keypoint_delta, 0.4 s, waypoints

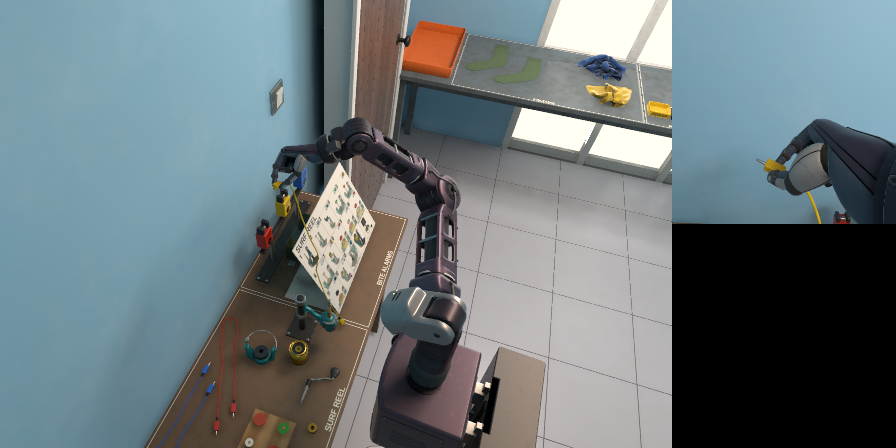R -113 744 789, -51 66 -54, -81 -16 57, 3, tips 15 28 105, 14 47 105, 5 38 53, -8 36 47, -18 35 43. Base. Camera 1373, 1 74 67, 100 -2 0

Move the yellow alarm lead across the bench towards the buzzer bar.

R502499497496499504503500498t500510497i501492497m500500500r500500500l501499501 B537479536
